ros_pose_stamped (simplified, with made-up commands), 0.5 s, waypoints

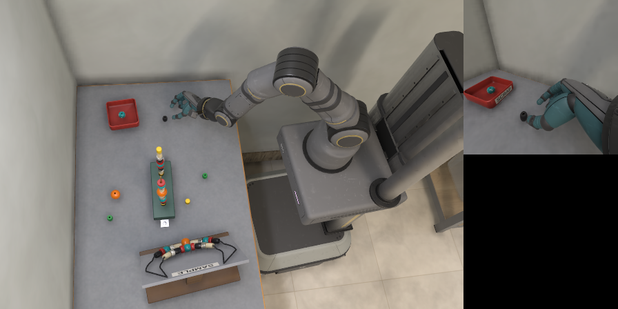R 467 -235 804, 67 0 -75, 0 -100 0, 16, tips 13 19 104, 13 59 105, 5 37 62. Base. Camera 570 431 1959, -19 -38 -90, -97 22 11
pose: {position: {x: 0.4671, y: -0.2354, z: 0.8036}, orientation: {x: -0.934, y: -0.002, z: -0.357, w: 0.001}}
gripper: {position: 0.0161}
thumb: {thumb_x: 0.0130, thumb_y: 0.0192, thumb_z: 0.1044}
index: {index_x: 0.0130, index_y: 0.0590, index_z: 0.1053}
middle: {middle_x: 0.0054, middle_y: 0.0370, middle_z: 0.0625}
base: {forward: 0.0000, left: 0.0000, turn_left: 0.000}

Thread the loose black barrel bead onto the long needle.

pose: {position: {x: 0.4931, y: -0.2318, z: 0.7740}, orientation: {x: -0.934, y: -0.003, z: -0.358, w: 0.001}}
gripper: {position: 0.0160}
thumb: {thumb_x: 0.0129, thumb_y: 0.0197, thumb_z: 0.1041}
index: {index_x: 0.0129, index_y: 0.0592, index_z: 0.1053}
middle: {middle_x: 0.0054, middle_y: 0.0371, middle_z: 0.0625}
base: {forward: 0.0002, left: 0.0001, turn_left: 0.000}
